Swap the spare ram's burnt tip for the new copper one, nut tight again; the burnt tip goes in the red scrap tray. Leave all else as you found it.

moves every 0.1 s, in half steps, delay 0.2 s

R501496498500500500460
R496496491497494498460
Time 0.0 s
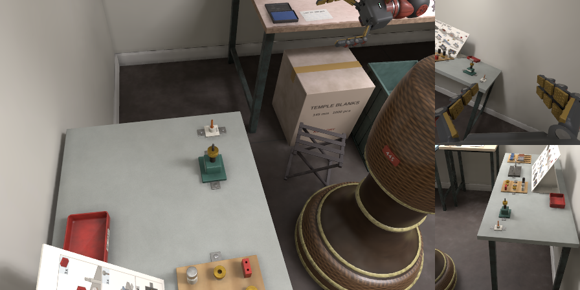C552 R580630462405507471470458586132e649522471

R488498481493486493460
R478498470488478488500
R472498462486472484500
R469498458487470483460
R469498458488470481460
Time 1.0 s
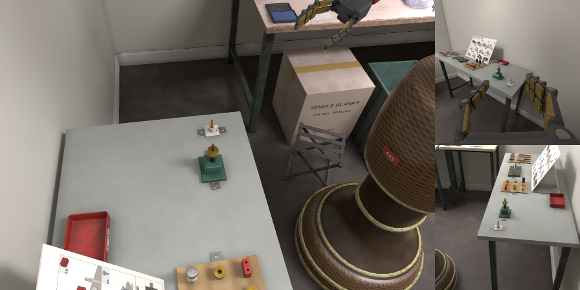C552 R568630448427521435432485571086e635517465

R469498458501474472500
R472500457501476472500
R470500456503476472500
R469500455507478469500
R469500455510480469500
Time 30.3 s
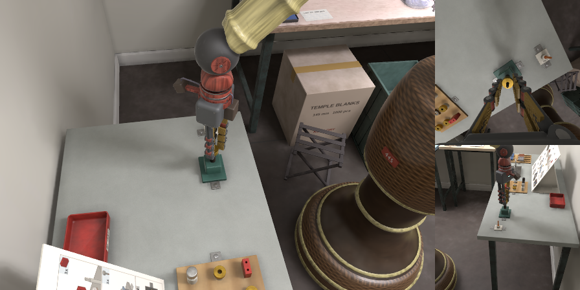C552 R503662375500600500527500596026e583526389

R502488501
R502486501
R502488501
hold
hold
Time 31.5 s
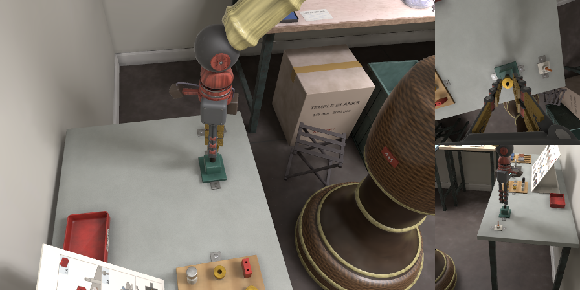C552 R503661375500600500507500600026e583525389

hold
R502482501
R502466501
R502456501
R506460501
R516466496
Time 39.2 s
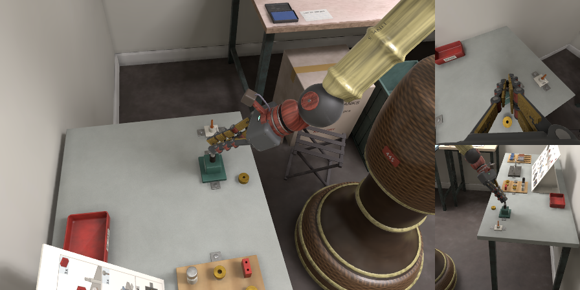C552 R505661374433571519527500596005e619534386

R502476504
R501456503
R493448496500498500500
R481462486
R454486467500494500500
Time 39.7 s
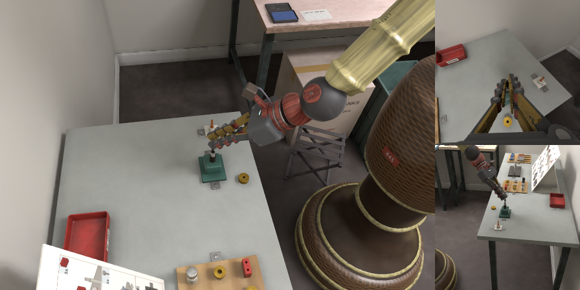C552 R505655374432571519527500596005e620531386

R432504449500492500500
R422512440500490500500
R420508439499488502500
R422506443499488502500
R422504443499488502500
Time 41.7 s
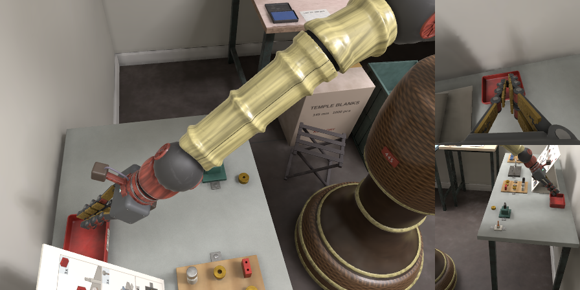C552 R439664326430571499498500600005e571559363

hold
R489514503
R477532500
R472548499
R475544499
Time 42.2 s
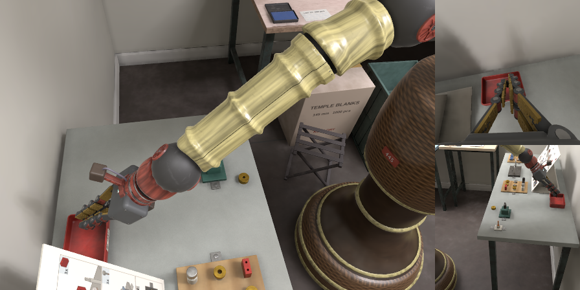C552 R437666326430571499498500600005e570560362

R486532501
R496518502
R502506504
R505500503500500500500
hold
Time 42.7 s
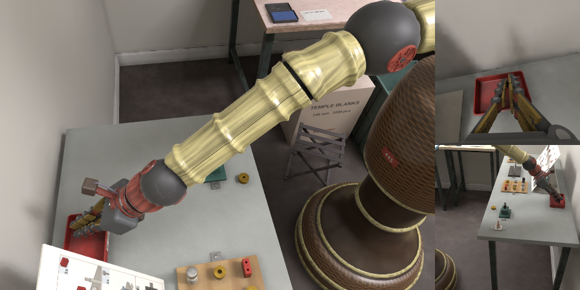C552 R432676325430571499498500600005e566573362

hold
R505500503500500500514
hold
hold
hold
hold
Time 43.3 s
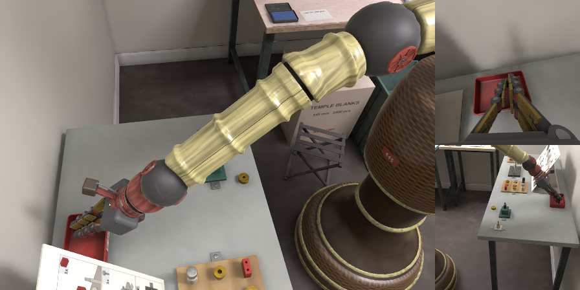C552 R432676325430571499498500600005e566574361

hold
hold
hold
hold
hold
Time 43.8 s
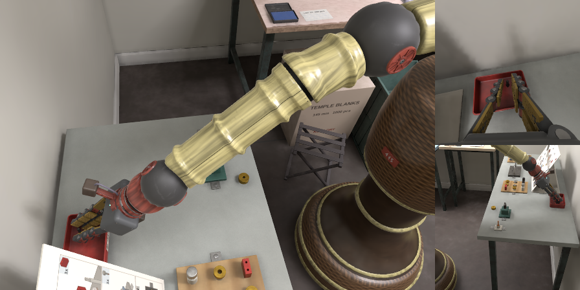C552 R432676325430571499498500600020e566574361

hold
hold
R505494503
hold
hold
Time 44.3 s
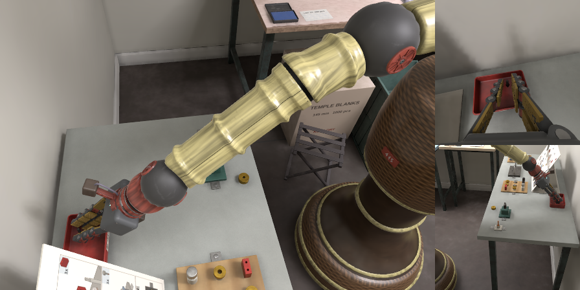C552 R432676325430571499498500600020e565574362

hold
hold
R518464504
R533432508500502500510
R543414526499506502500
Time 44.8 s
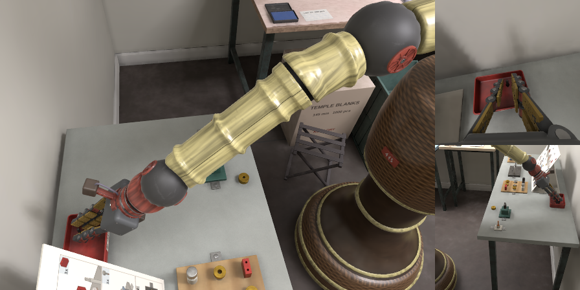C552 R433676326430571499498500600020e566573362

R551432550500510500500
R560458571501514498500
R568478584499516497500
R577492589500516500500
R580494591500516500500
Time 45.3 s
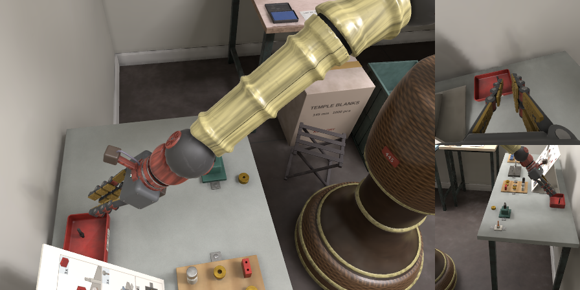C552 R445661336430571504505500600024e574554365

R579494593501516498500
R577496593501516498500
R578498592501516498500
R578498592501516498500
R578496592500516500500
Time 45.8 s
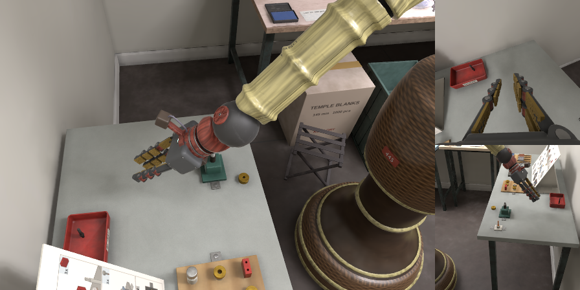C552 R464660356431571512517500599030e587543375

R578498592500516500500
R579498593501516498500
R577496589501516498500
R577500589501516498500
R578502592500516500500
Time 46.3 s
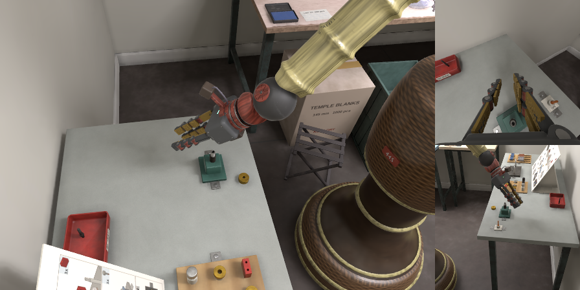C552 R486660380433571521531500595030e601536384

R578506592502516501500
R573514584503516499500
R553528563501514498500
R531536538501510498500
R513524517
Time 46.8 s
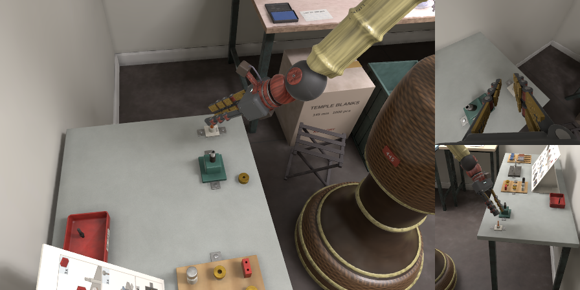C552 R506663402437571530543500590030e614533393

R506506506
hold
hold
hold
hold
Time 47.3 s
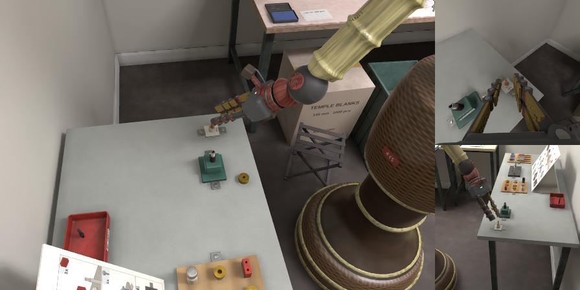C552 R508667405438571532546500589030e615536394

R499498497
R499498497
hold
R502498501
hold
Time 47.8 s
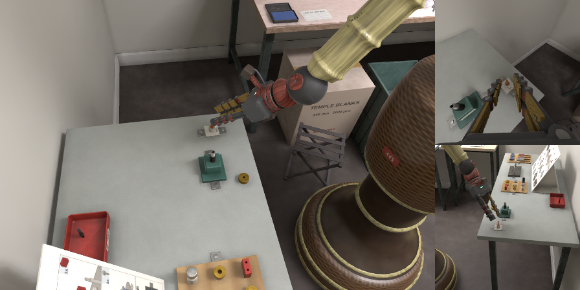C552 R508667405438572532546500589030e614536394

hold
R498508503499500502487
R492518505
R489526507
R487522506500500500500
R491520506
R492516505
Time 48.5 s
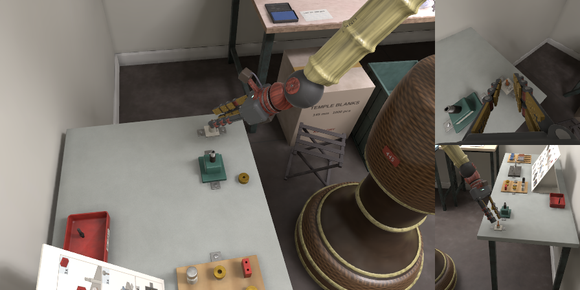C552 R506671405438571532546500589029e612539394

R498510503
hold
hold
R500494500500500500483
R500496500
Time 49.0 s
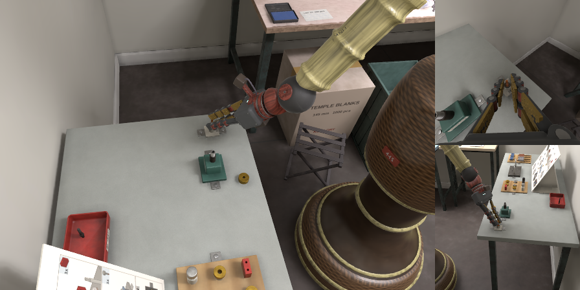C552 R504676406438572532546500589017e610543394

hold
hold
hold
hold
hold
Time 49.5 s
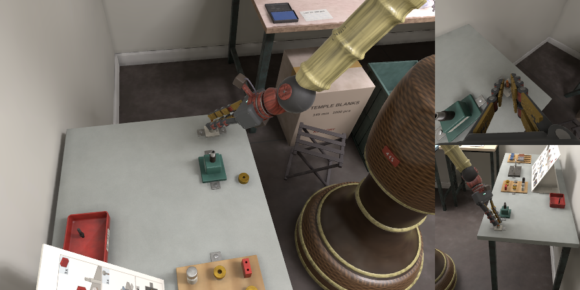C552 R504675406438572532546500589015e610543394

R502498501
hold
hold
hold
hold
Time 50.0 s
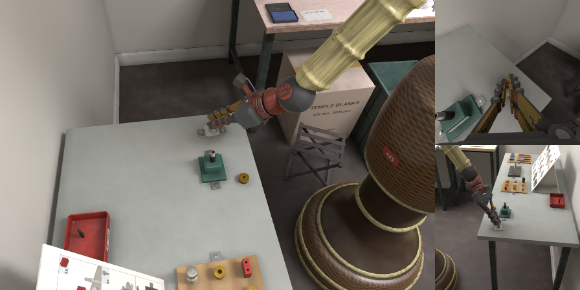C552 R504675406438571532546500589005e609543394

hold
hold
R503498502
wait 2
R503476502
R503456499
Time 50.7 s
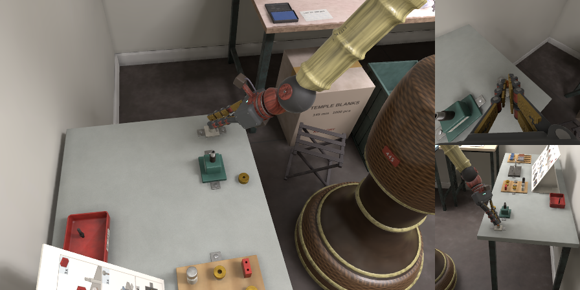C552 R504675406438571532546500589005e610543394

R503440488500498500500
R505444473500494500500
R503446445500490500500
R503450422500484500500
R503460406500482500500
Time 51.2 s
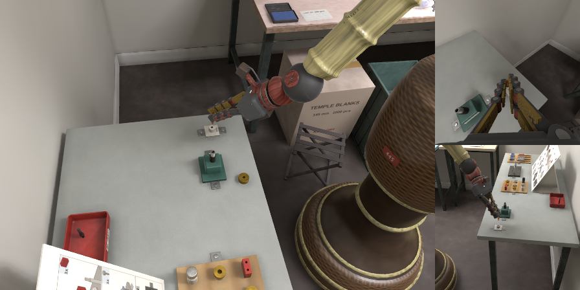C552 R504665403437571530543500590005e613535394

R505470403500482500500
R504472409500484500500
R505474423500486500500
R503490453
R503510480497496501500
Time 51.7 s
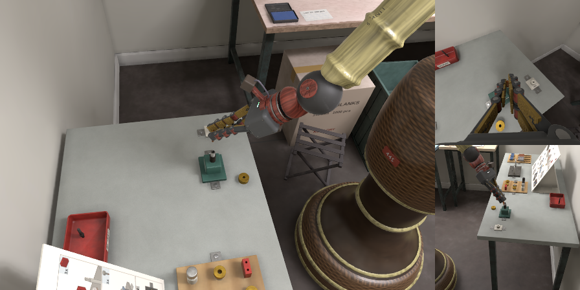C552 R505656379433571521530499595005e616528387

R501514498
R501502503
hold
hold
R503504502
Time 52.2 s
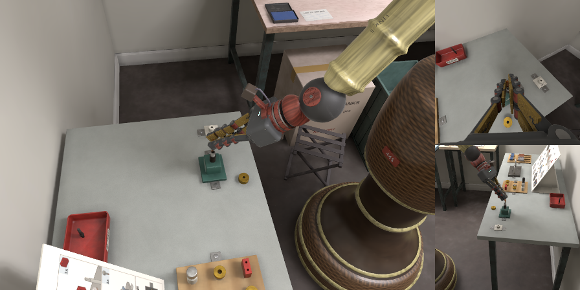C552 R505657374432571519527500596005e617529385

R502510501
R502512501
R502510501
R501508503
R501508503
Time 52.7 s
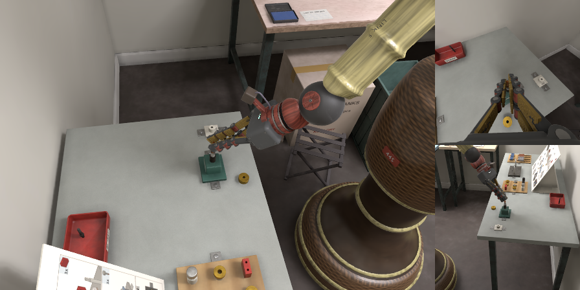C552 R505659374433571519527500596005e616530385

R502506504
hold
hold
R503500502501500498514
hold
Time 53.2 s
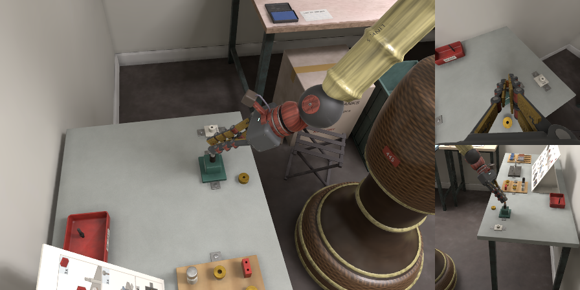C552 R505661374432571519527500596005e616532384

hold
hold
hold
hold
hold
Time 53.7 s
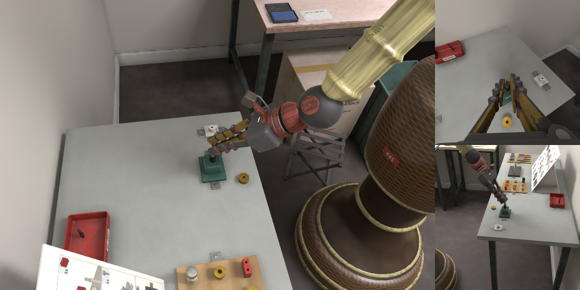C552 R505661374433571519527500596017e615532384

hold
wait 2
R510472499
R521452496499498497524
R527462493497496489500
R530496493497492477500
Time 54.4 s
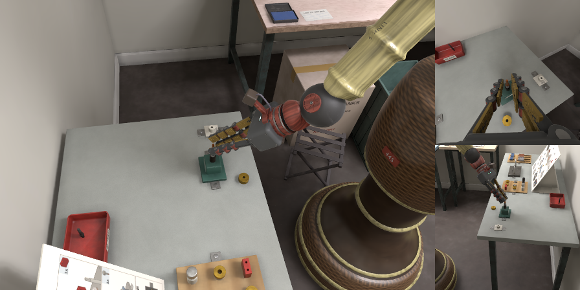C552 R506658374433571519527500596020e616531384

R531516488497490470500
R532518487496488465500
R536516487496488465500
R537514490495488466500
R536518491495490466500
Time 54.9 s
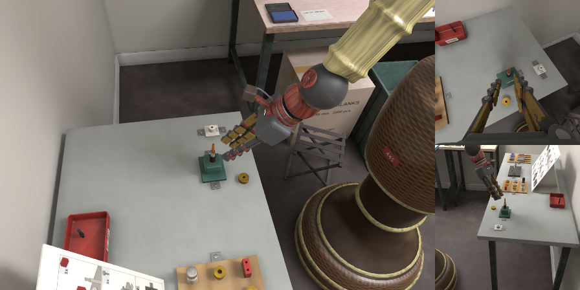C552 R513658371447584513520497598032e611518383

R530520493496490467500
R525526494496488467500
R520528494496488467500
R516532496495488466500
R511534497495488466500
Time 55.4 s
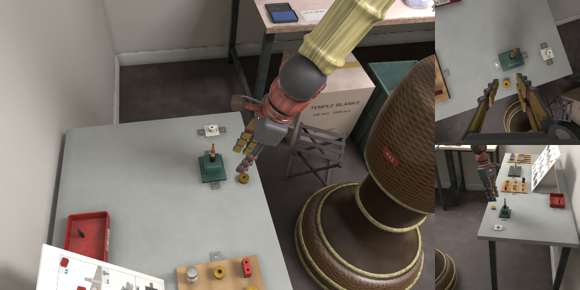C552 R522664368475597505508497600044e595509381

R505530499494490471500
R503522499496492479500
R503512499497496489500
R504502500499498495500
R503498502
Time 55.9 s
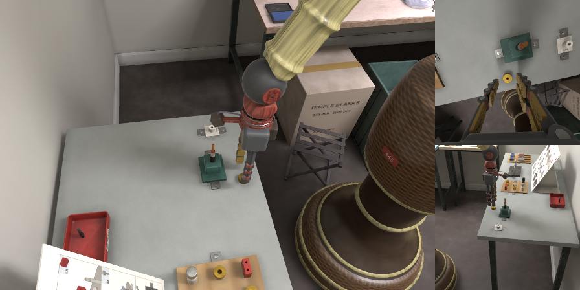C552 R523671367498600501500499600044e584517382

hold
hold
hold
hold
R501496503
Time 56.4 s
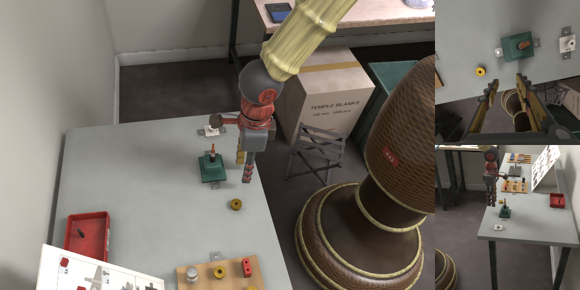C552 R524672367500600500499500600044e583518382

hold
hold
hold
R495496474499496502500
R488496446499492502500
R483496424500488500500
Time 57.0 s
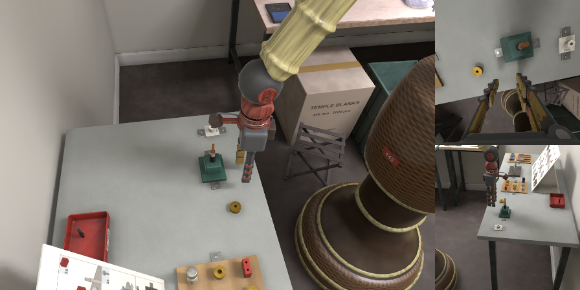C552 R523672367500600500499500600044e583518382

R483498417500486500500
R484496427500486500500
R488496446499490502500
R494496475
hold
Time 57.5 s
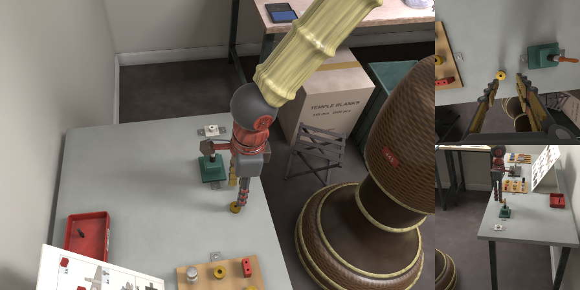C552 R519672349500600501489499599044e582522373

R501496503
hold
R502500501500500500496
R500518504
R500536504
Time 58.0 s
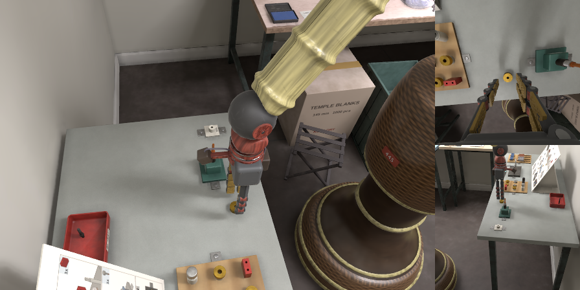C552 R518672346500600500487500599044e582523371

R500542504
R500532504
R502516504
hold
R502494501
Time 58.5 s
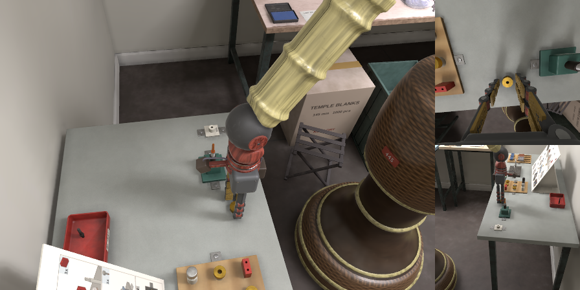C552 R517680346500600500487500599040e579529370

R501496503500500500460
hold
hold
hold
R502496501
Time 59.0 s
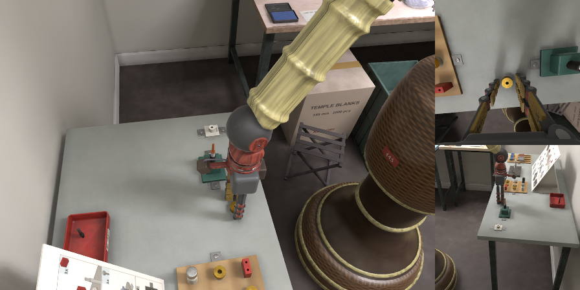C552 R517681346500600500487500599040e578529370

hold
hold
hold
hold
hold
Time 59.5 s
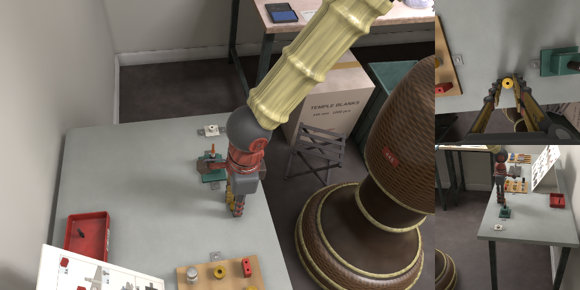C552 R517681346500600500487500599026e578529370

hold
hold
R501486503
R501470503498502499500
R501440503498504499500
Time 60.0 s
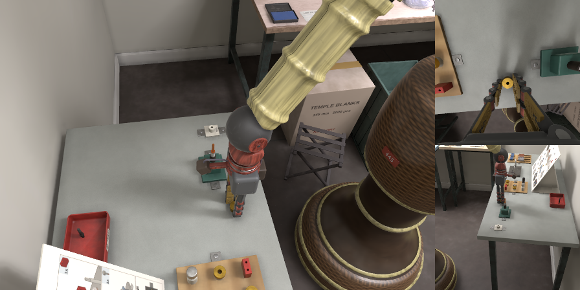C552 R517681346500600500487500599026e578529370

R500416507500508500500
R494400517500510500500
R486402531500512500500
R472420553501512498500
R460442577501512498500
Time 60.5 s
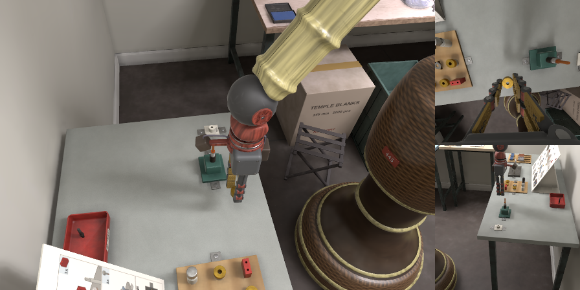C552 R517665348499600500492500600026e585519373

R453462589500512500500
R451474592500512500500
R460484581500510500500
R469490563500508500500
R485502533502504501500
